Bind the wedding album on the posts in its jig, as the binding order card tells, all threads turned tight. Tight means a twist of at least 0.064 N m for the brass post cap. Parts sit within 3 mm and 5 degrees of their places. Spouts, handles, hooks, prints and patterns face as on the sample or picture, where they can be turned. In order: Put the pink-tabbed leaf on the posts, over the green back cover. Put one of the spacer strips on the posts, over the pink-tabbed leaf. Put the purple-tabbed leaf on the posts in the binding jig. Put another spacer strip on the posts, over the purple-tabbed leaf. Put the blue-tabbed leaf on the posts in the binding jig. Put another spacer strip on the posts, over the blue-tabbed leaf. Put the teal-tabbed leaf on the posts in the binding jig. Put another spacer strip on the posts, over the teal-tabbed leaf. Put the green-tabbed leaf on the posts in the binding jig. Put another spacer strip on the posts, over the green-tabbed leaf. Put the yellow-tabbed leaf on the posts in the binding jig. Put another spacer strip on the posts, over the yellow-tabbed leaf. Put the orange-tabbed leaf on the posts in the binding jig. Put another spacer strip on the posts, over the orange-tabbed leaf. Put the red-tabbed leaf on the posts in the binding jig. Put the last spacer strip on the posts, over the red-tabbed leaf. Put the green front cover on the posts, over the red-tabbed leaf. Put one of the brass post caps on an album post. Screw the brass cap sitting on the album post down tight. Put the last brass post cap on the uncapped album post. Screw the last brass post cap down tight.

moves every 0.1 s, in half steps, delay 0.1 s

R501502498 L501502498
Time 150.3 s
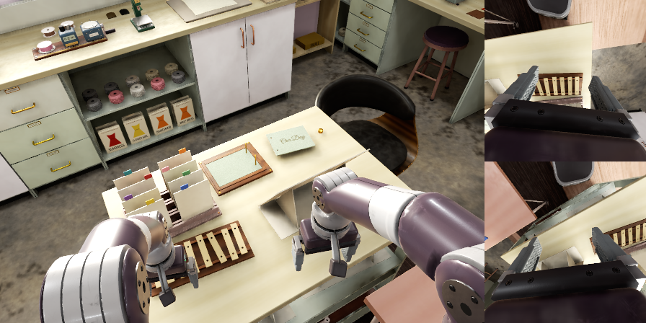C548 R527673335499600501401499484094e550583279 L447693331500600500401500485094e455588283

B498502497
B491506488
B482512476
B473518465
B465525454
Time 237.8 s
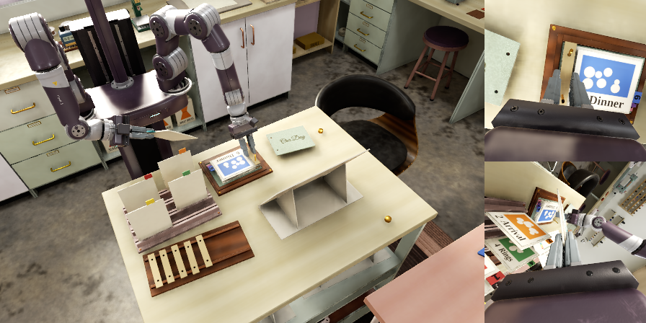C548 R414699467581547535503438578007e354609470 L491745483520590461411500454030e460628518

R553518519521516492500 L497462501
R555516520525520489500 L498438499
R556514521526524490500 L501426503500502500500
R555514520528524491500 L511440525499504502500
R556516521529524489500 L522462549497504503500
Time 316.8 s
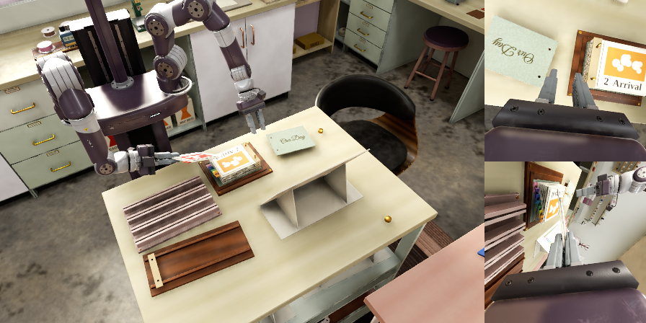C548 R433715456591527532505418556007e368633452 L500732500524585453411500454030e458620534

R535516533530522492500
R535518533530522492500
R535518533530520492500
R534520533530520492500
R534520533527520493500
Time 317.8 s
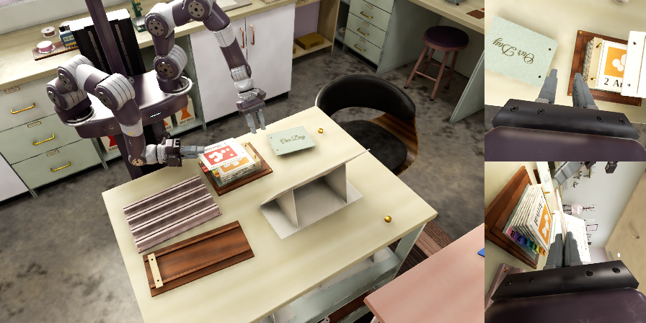C548 R453726471600505504504400506007e394654466 L501732500524585453411500454030e458620534

R520526518
R510518511
R502506505502500501500
hold
hold
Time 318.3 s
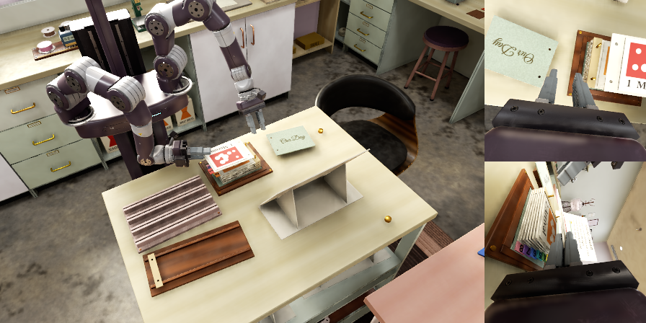C548 R457730474600503501503400501007e399661472 L501732500524585453411499454030e457620534

hold
hold
R496498498
R495498498
hold
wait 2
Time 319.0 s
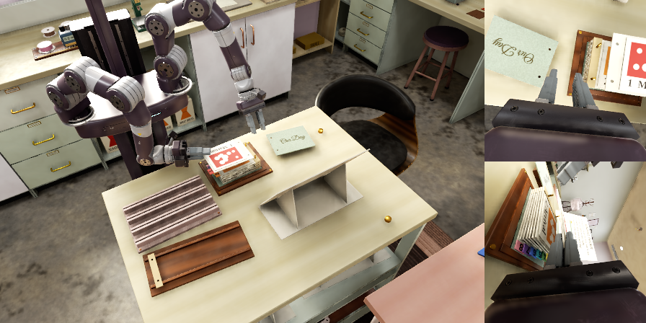C548 R457730474600503501503400501007e399660472 L501732500524585453411499454030e457620534

R522500514496500500500
R543502526494500504500
R534504522
R511506509
R497512501
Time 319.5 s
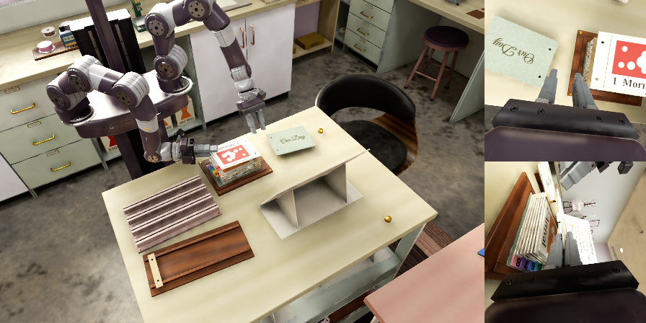C548 R463731477600505501505400504007e402660477 L501732500524585453411499454030e457620534

R495516498
R496516498
R498512499497500501500
R497506503497500503500
R496502505498500505500
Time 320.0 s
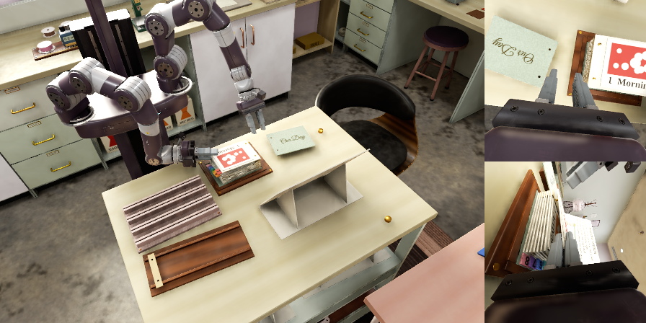C548 R463735477600506501505400504007e402664477 L501732500524585453411499454030e457620534

R498500504
R501498503
hold
R497498501
hold
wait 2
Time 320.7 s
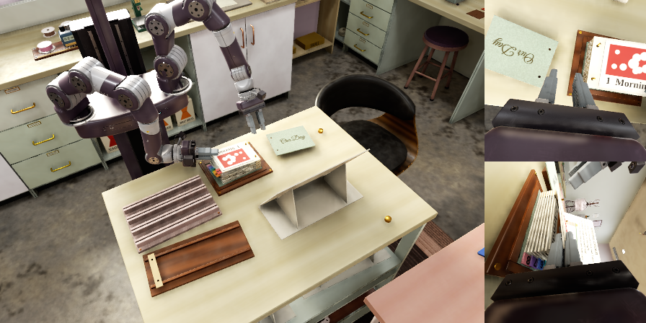C548 R463736477600508501508400505007e402663477 L501732500524585453411499454030e457620534

R497498501500500500510 L486498483
R494498499500500500506 L474496460
R478496501 L460494436498502499500
R459496499 L451492419
R445498500 L444490405499502497500
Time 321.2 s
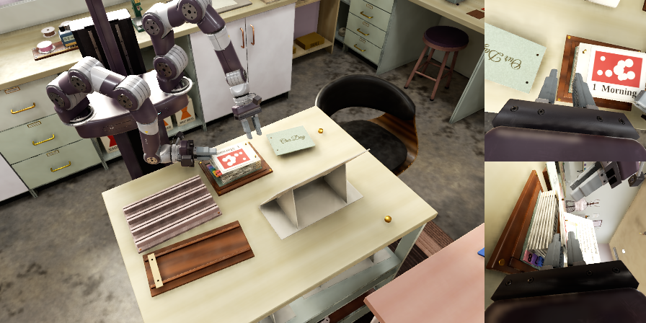C548 R459735477600508501508400505013e401663476 L494731488524585453411500454030e451620529

R441498500 L442488400
R437496498 L441488397496502498500
R438494492 L443488398
R431490482 L441488397496502498500
R423486472501502498500 L439488401
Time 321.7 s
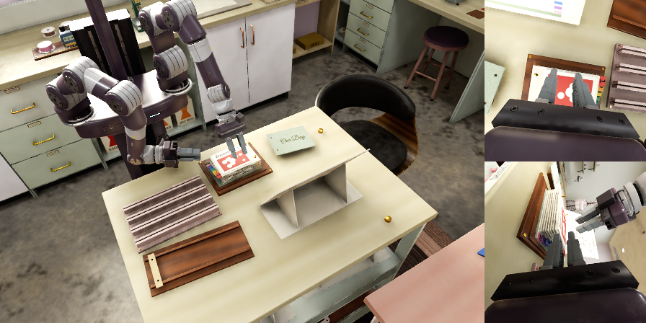C548 R445735476600508501508400505013e397663471 L481729464525584452411501455030e442622521

R412480463 L437488400496502498500
R406478456 L437490400496502498500
R404478455 L438492402
R404478455 L438494404498502499500
R402478454 L438496404496504498500
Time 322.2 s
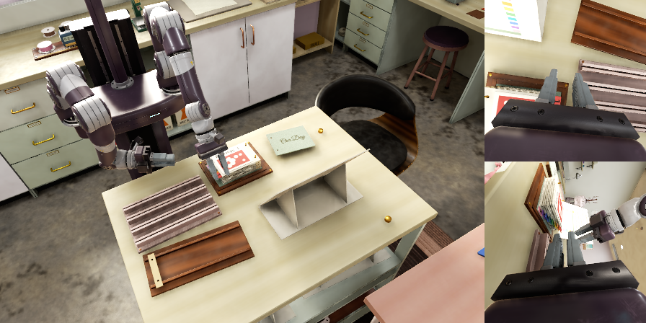C548 R422730465600508500508400505013e378661451 L465727439526583451410502456030e434629513

R401480456 L436498403
R401480456 L435500405
R403480457 L434500407497502501500
R409480459498498499500 L432502406497504501500
R421478465 L433504409
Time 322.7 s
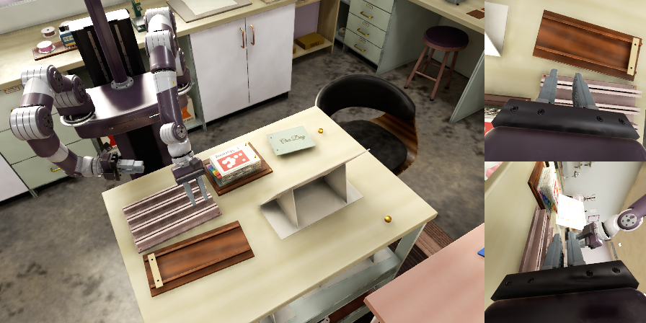C548 R394725453600508500508400505013e335654437 L446728412525583450409501458030e426638496

R443476475 L433506409498504499500
R465476485500498500500 L432508411
R485482493 L434512413497504501500
R496492498 L437514415
L440516418496504500500
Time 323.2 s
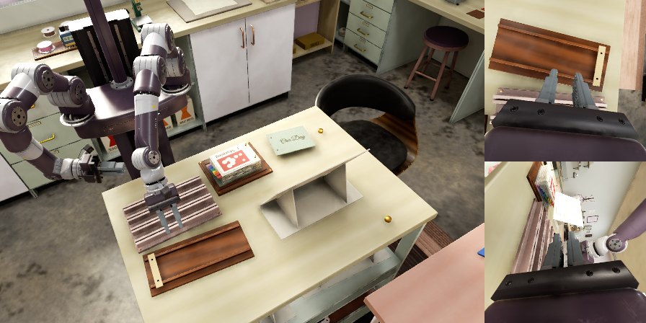C548 R385720449600508501508400505013e325649439 L430730391523583449408501460030e420647482

L443518422496504500500
L450524432
L456532441497502501500
L471536461
L486534478
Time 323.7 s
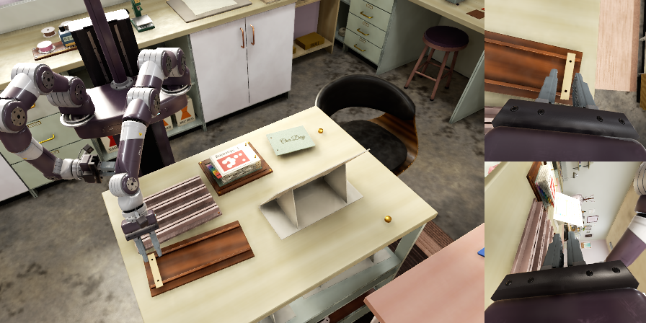C548 R385720448600508501507400505013e325649439 L416737372522583448408501462030e412666469

L497520492
R500498504 L502508501
hold
hold
hold
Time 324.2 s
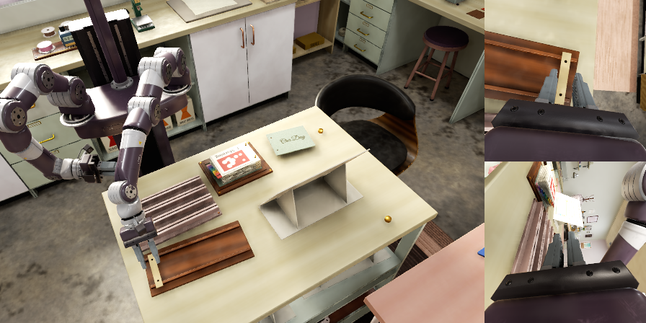C548 R385720449600507501507400505013e325649439 L415741370522582447408500462030e411673467

hold
R503498503 L503498503
R505498504
L503498503
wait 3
L501510503
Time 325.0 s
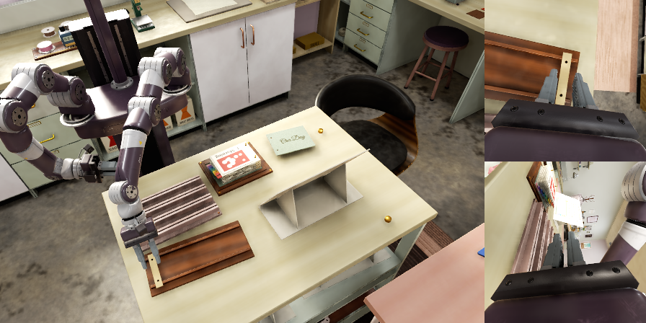C548 R385720449600507501507400505013e325649439 L415741370522582447408500462030e411673467

L500522504
L500528504
L500526504
L503524503
L503520503
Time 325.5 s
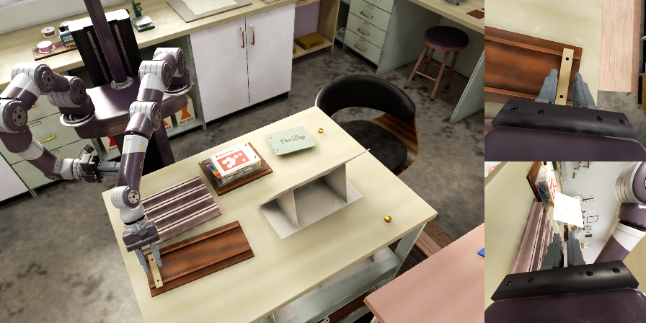C548 R385720449600508501507400505013e325649439 L415748371522582447408500462030e411678466

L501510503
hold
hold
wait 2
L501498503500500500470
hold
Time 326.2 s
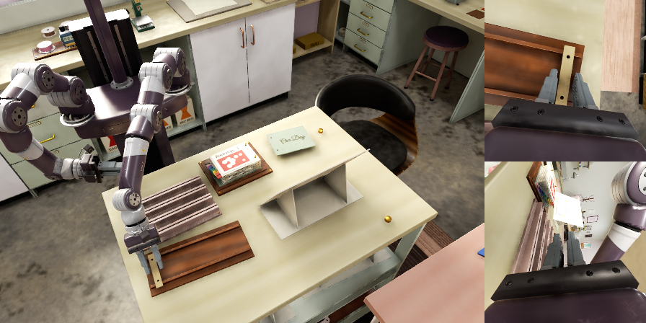C548 R385720449600507501507400505013e325649439 L415750370522582447408500462030e411680466

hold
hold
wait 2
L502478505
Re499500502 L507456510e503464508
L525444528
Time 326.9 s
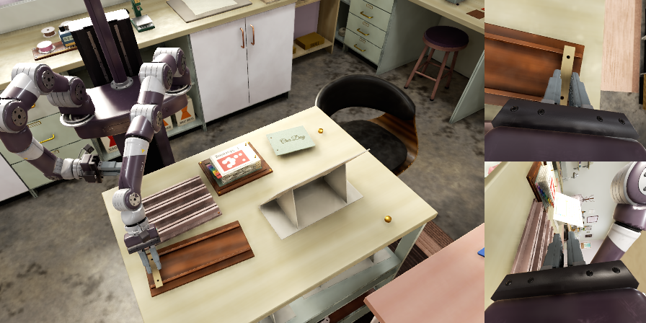C548 R385720449600507501507400505013e325649439 L415749370522582447408500462019e411679466

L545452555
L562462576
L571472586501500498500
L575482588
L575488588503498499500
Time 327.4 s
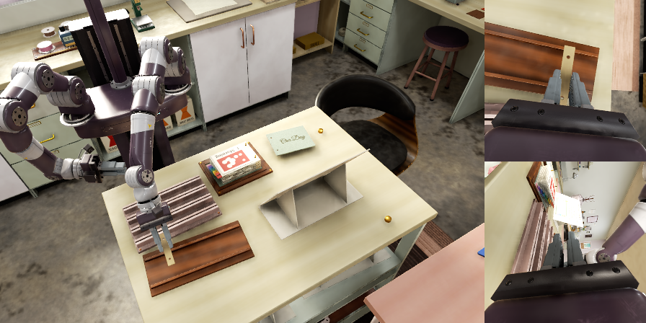C548 R385720449600507501507400505013e325649439 L427738384522581446407500462020e418658476

L575490588503498499500
L576490591
L573490592503498499500
L571490591
L569490592501496498500
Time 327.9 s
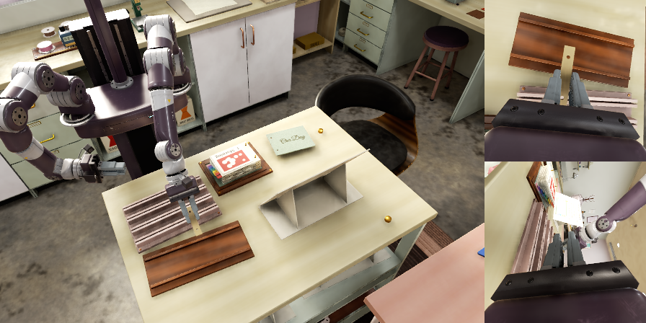C548 R385720449600507501507400505013e325649439 L446735406523582447408501462019e427645491

L565488595
L563486598
L561484599502496501500
L559484599
L556484601502496501500
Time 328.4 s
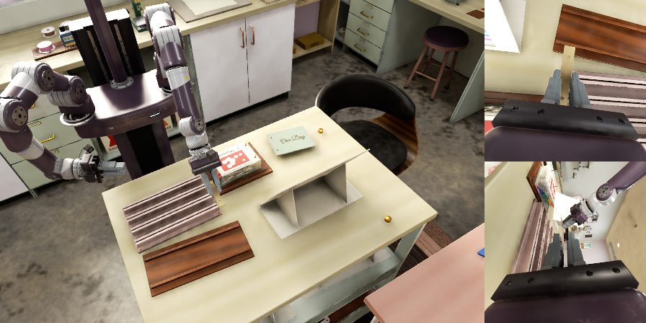C548 R385720449600507501507400505013e325649439 L464731433524581447409501460019e434634511

L551482602
L550482603502496501500
L548482603502494501500
L547486602
L543492596500496500500
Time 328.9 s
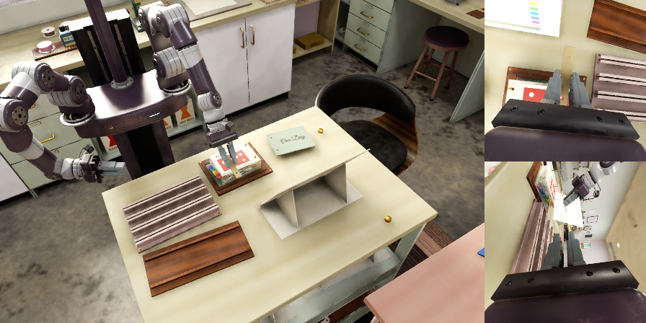C548 R385720449600507501507400505013e325649439 L476727456525582448410501457019e437626521

L540500592
L536514582502496501500
L532526571
L519536546
L510536522500498500500
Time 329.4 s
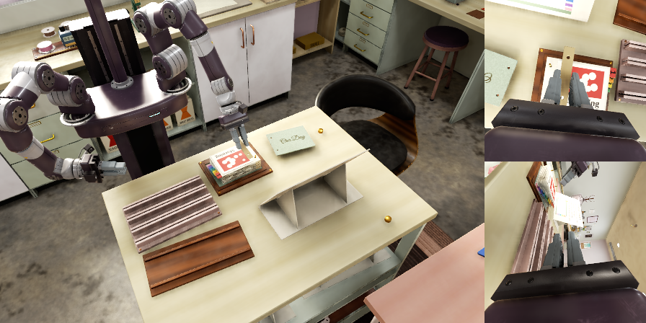C548 R385720449600508501507400505013e325649439 L487730479526582448411500455019e443624528

L503524508
hold
hold
hold
hold
hold
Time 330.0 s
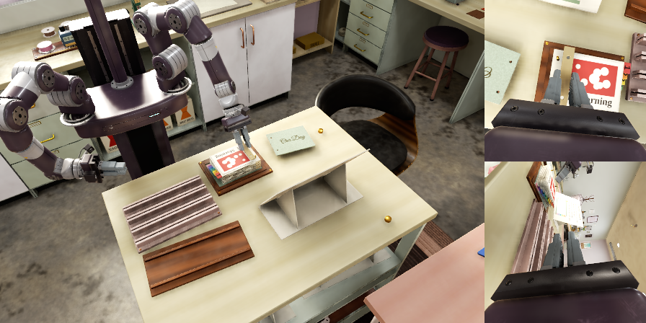C548 R385720449600508501508400505013e325649439 L487735480526582449411500454019e444627528

hold
L497500501
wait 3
L503498503
L506498505
L508498506
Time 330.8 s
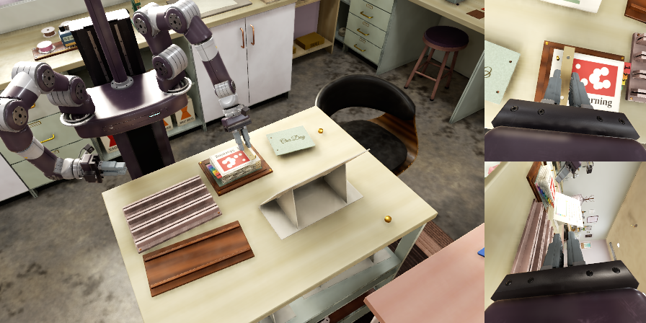C548 R385720449600508501507400505013e325649439 L488735481526582449411500454019e444627528

Re499500502 L510498507e515494496
Re498500504 L510498507e518494495
Re500500504 L510498507e514496498
L510498507
L509500509
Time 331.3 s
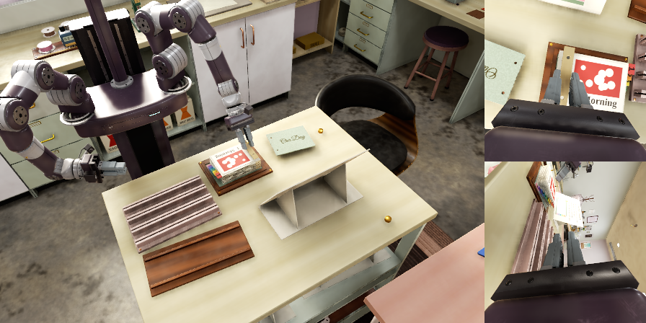C548 R386720449600507501507400505013e325649439 L490734482526582449411500454019e447626528

L508504506
L505506504
L501510503
L499510502
L499510502
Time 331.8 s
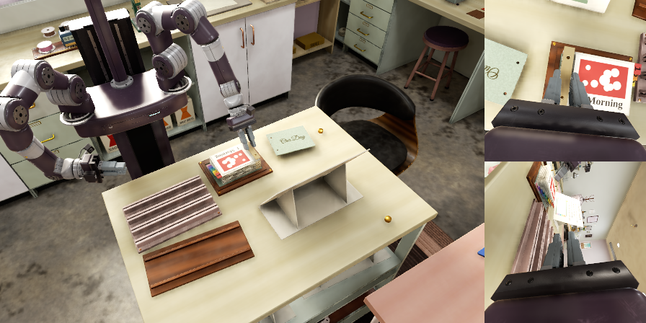C548 R386720449600508501508400505013e325648440 L492737482526582449411500454019e449628527

L499510502
L499508502
L499498502
hold
hold
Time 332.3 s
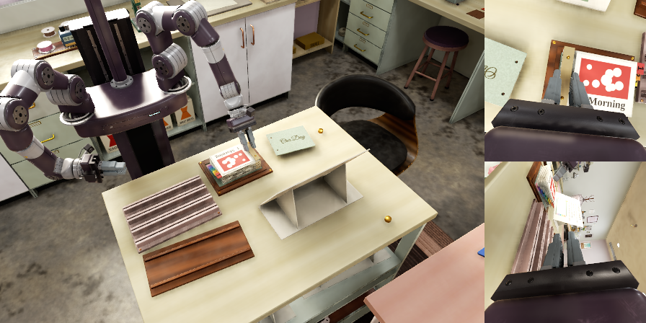C548 R385720449600508501507400505013e325648440 L492738483526582449411500454019e450629527

hold
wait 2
R499498502500500500540 L499500502500500500511
R499498502500500500540
R499498502500500500536
hold
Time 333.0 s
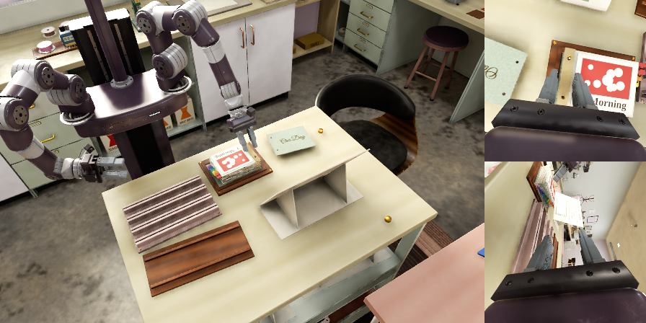C548 R386720449600508501508400505053e325648440 L492738483526582449411500454030e450629527

hold
hold
L496498500
L496484500
L496464498
L498452499
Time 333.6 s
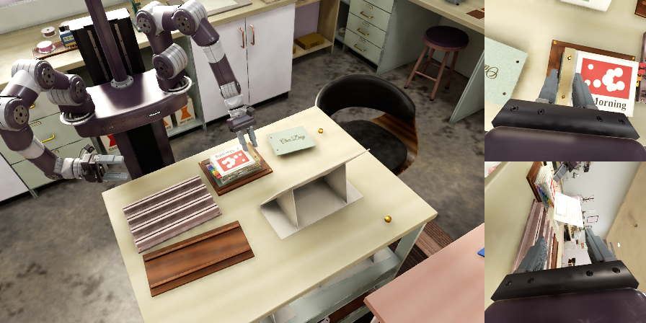C548 R386720449600508501508400505070e325648440 L492736483526582449411500454030e448626528

L499452502
Re499500502 L501468503e500470500
Le504488500
hold
hold
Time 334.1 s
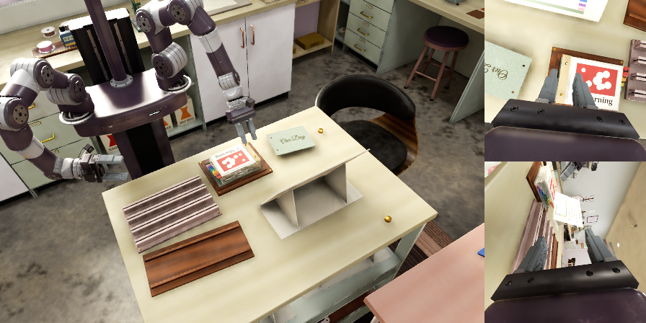C548 R385720449600508501507400505070e325648440 L492728483526582449411500454030e447621528

hold
hold
hold
R497500501
hold
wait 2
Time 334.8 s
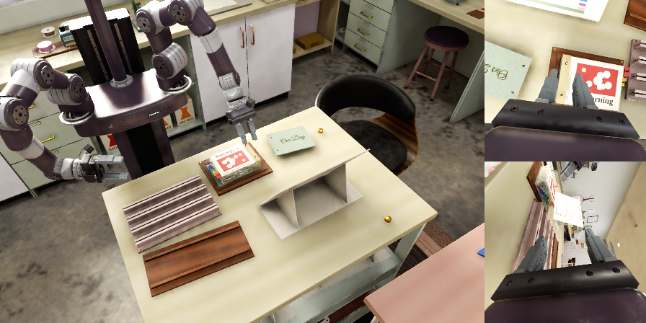C548 R385720449600508501508400505070e325648440 L492728483526582449411500454030e447621528

B500501501
B498504508
B495509520
B492515533
B489520545
B487525555
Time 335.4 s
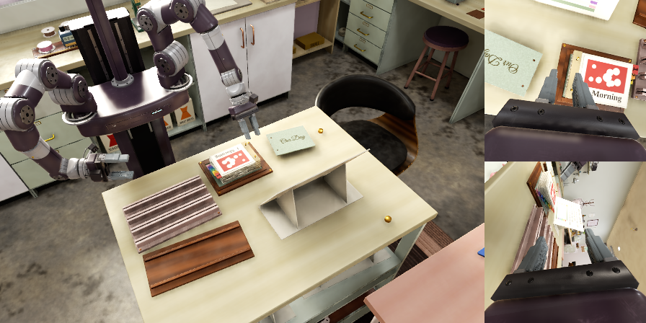C548 R392721452600507506507400505070e332648441 L496728491529582451414500450030e450620536

B484529565
L499498502 B482532572
B480534577
B480535580
B480535580
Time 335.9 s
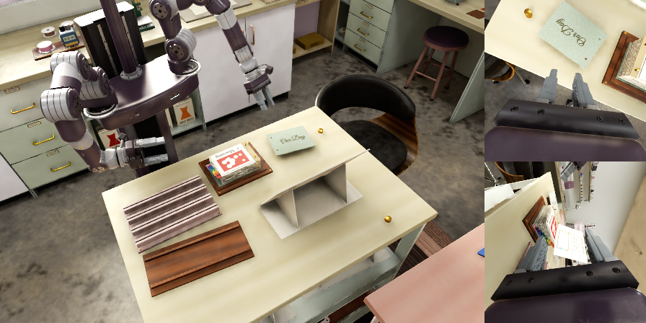C548 R421720474595508529506400507070e366648449 L513728537540582458428500431030e458620568

B480534577
B481533574
B483531569
B485527560
B487523551
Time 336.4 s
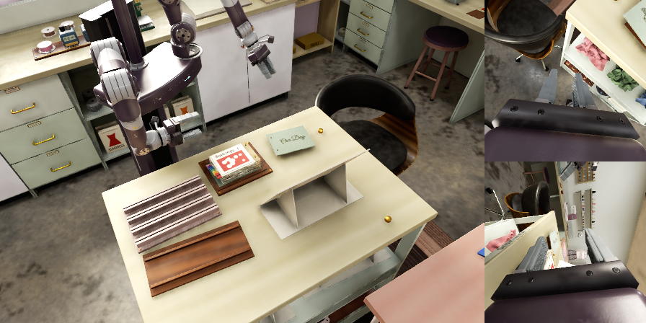C548 R447720507584508554504400508070e401648467 L519728593549582470449499414030e457620607

B491517539
B494512527
B497506514
B502503508
B510503514
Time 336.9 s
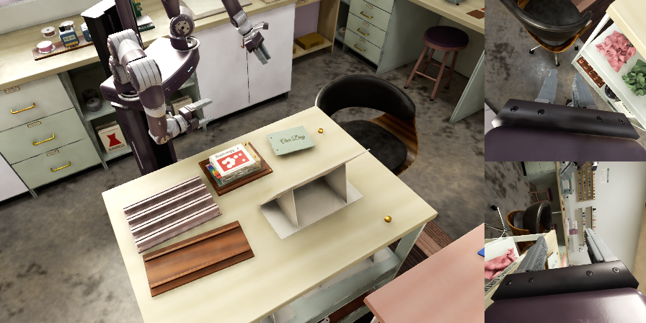C548 R456720525576508564503400509070e415648479 L516728619553582477461499408030e453620625

B521506527
B531510541
B540514554
B546517563
B552519571
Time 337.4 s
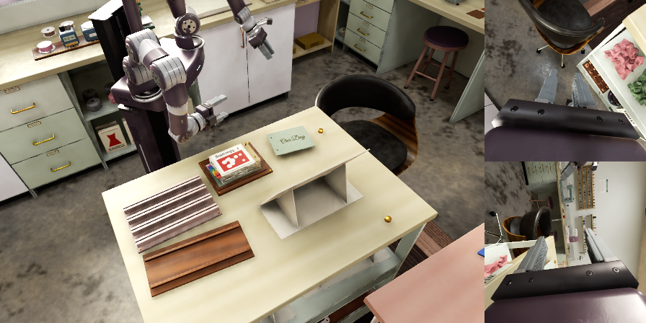C548 R474720530568507572501400509070e439648481 L523728631555582484472500404030e460621631

B555520575
B557521578
B556521577
B554520575
B550518569
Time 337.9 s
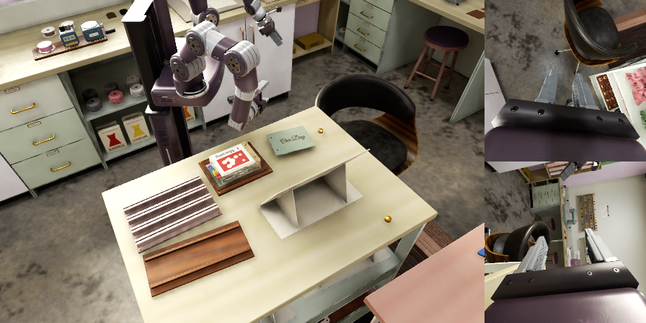C548 R520721557544508590499400509070e506648502 L538728667557582501501500400030e478620651

B543515558
B535512548
B526509535
B515505521
hold
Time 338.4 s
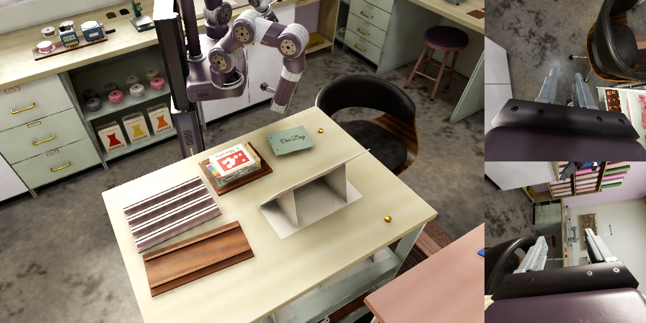C548 R542721579528508596498400509070e532648518 L540728691556582510518500402030e483620661

hold
hold
hold
hold
hold
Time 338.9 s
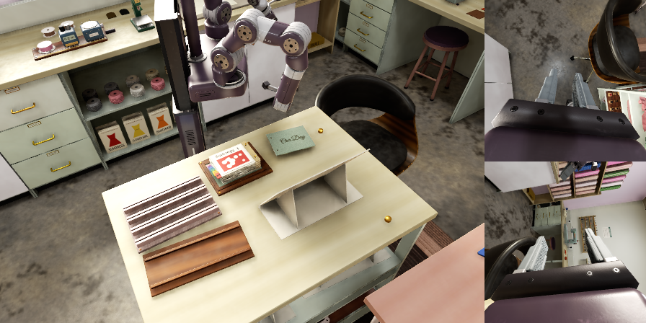C548 R542720580527507596497400509070e535648520 L539728692557582511520500402030e483620662

hold
hold
R509502489498508499500
R526506476497516501500
R544512465495524502500
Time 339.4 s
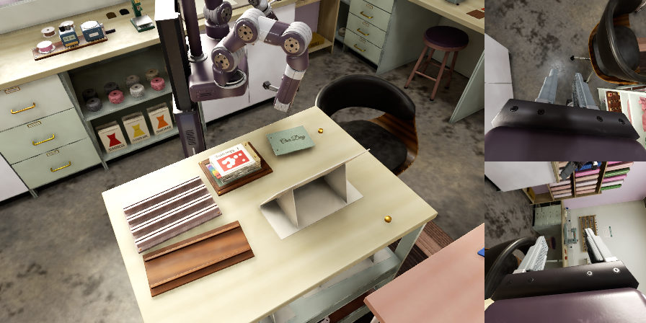C548 R544721579530508595497400509070e534649519 L540728692556582511520500402030e483620662

R554514456494530504500
R561516451493536506500
R566516446491538505500
R566516446492540503500
R566516444492540503500
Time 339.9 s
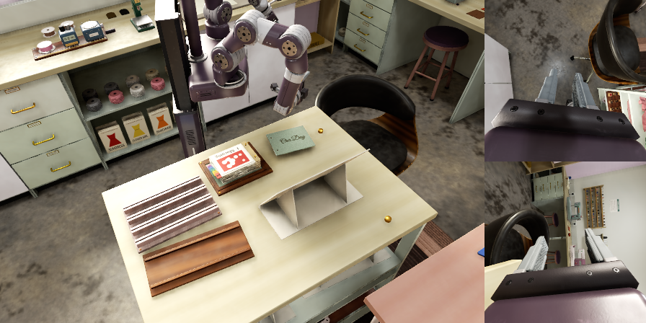C548 R558725568552514584504401514070e533648515 L540728692556582511520500402030e483620662

R563518443491540505500
R562516440491542505500
R558514438492542503500
R553512436492540503500
R549512434492540503500
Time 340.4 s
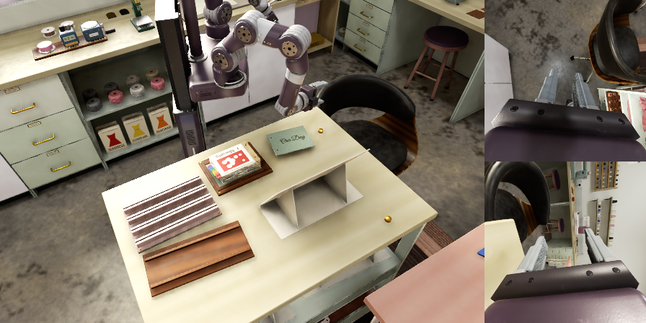C548 R576729551580522557514403518070e533649516 L540728692556582511520500402030e483620662

R545510433492542503500
R542508431492542503500
R536506429493540501500
R530504428493540501500
R524502426493542501500
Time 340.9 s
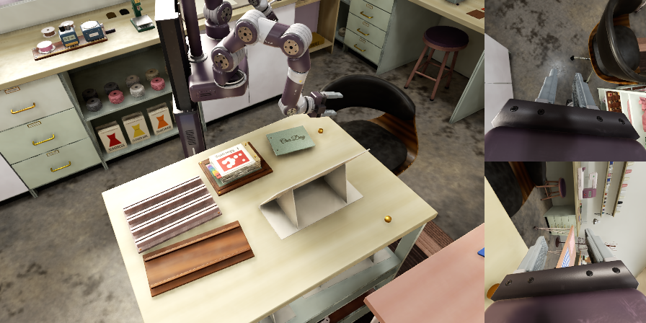C548 R586732535593526527522404517070e534649517 L540728692556582511520500402030e483620662

R522502427495542502500
R517500427496540500500 L499498497
R512500429496542500500 L502496481500506500500
R507498431495542502500e506500516 L505494460500514500500e505490494
R502496431493542501500 L508490442499522497500
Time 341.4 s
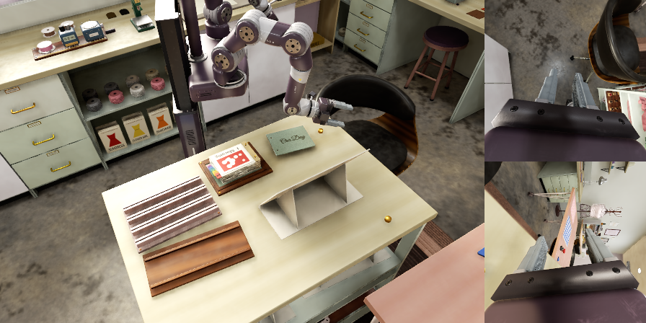C548 R592733516596527492528405512070e536649520 L540728690556582510518500402030e483620661

R498496436494540499500 L511490431497528497500
R492496439496540498500 L509490425497534497500
R487492441496542498500 L511486422500538496500
R482490446495542498500 L511486422500538496500
R480490452495542498500 L511488422497538497500
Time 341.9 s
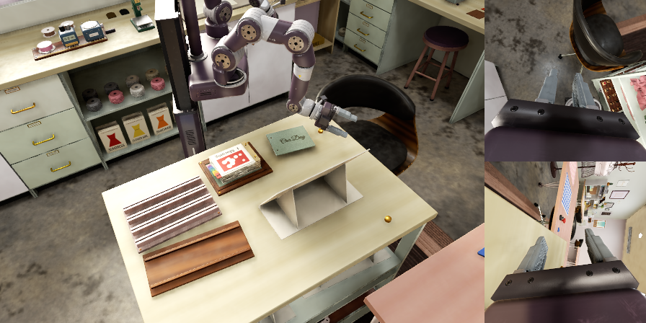C548 R591732499587526458531405505070e538649524 L543725673559581495492500400030e484617657

R475488458496542498500 L509488425497540497500
R472488464496540498500 L509488425497540497500
R467486470495542498500 L508488423497540497500
R464488477495542496500 L508488423497538497500
R462486487495540496500 L508488423497538497500
